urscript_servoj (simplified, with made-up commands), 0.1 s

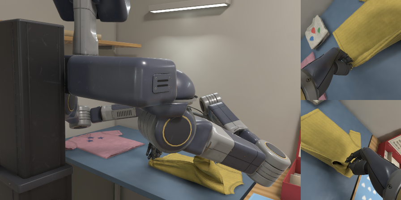R joints 31 69 -69 89 49 -94 47, 537 -125 112, -23 -1 -97, 97 -1 -23, 0, tips 18 54 119, 30 55 125, 4 53 124, -12 50 122, -28 52 110. L joints 34 68 -78 84 56 -88 46, 520 137 45, -38 -1 -92, -92 -1 38, 0, tips 12 -53 119, 19 -60 126, 3 -57 126, -12 -51 122, -28 -53 109. Torso joints 508. Base. Camera -367 -507 484, 79 60 -16, 61 -79 4
right: servoj([0.5335, 1.2070, -1.2046, 1.5595, 0.8539, -1.6424, 0.8260])
right: rq_move(255)
right: set_thumb([0.018, 0.054, 0.119])
right: set_index([0.030, 0.055, 0.125])
right: set_middle([0.004, 0.053, 0.124])
right: set_ring([-0.012, 0.050, 0.122])
right: set_little([-0.028, 0.052, 0.110])
left: servoj([0.5864, 1.1785, -1.3661, 1.4618, 0.9724, -1.5351, 0.8018])
left: rq_move(255)
left: set_thumb([0.012, -0.053, 0.119])
left: set_index([0.019, -0.060, 0.126])
left: set_middle([0.003, -0.057, 0.126])
left: set_ring([-0.012, -0.051, 0.122])
left: set_little([-0.028, -0.053, 0.109])
set_torso([0.508])
set_base([0.000, 0.000, 0.0000])

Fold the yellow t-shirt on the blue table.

right: servoj([0.4961, 1.2253, -1.1957, 1.4560, 0.8779, -1.6144, 0.7823])
right: set_thumb([0.020, 0.073, 0.107])
right: set_index([0.020, 0.037, 0.118])
right: set_middle([0.005, 0.046, 0.120])
left: servoj([0.5531, 1.1946, -1.3502, 1.3941, 1.0082, -1.5509, 0.7690])
left: set_thumb([0.020, -0.073, 0.107])
left: set_index([0.020, -0.038, 0.117])
left: set_middle([0.005, -0.047, 0.120])
left: set_little([-0.028, -0.054, 0.109])
